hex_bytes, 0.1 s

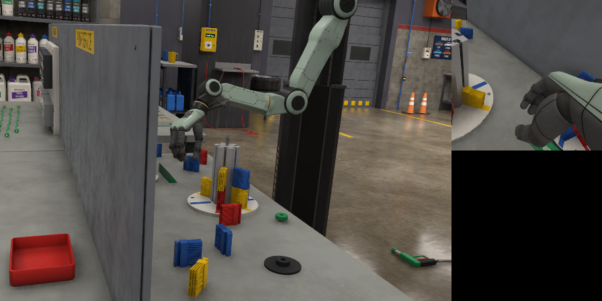R -96 397 1584, 12 98 -18, -75 -3 -66, 32, tips 19 31 149, 31 82 150, 8 82 150, -13 49 79. Base. Camera 510, 2 23 97, 100 -7 0

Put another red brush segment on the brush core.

6E87B47BD7EB769889B80800800800800800800800800800800800800800800800
